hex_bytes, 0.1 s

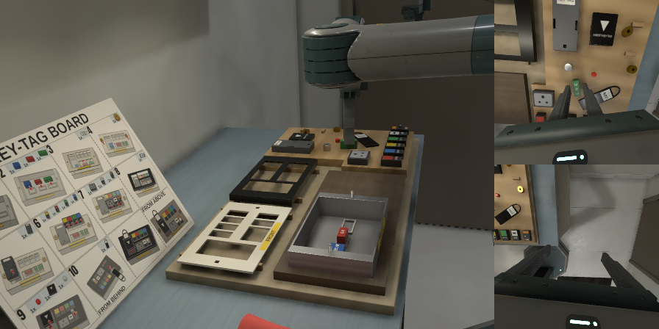R 467 253 1459, 0 100 0, 47 0 88, 128. L 227 401 1182, 0 100 0, 14 0 99, 30. Base. Camera 469, -3 36 93, 100 7 0

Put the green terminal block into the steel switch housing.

800800800800800800000800800800800800800C49800800800
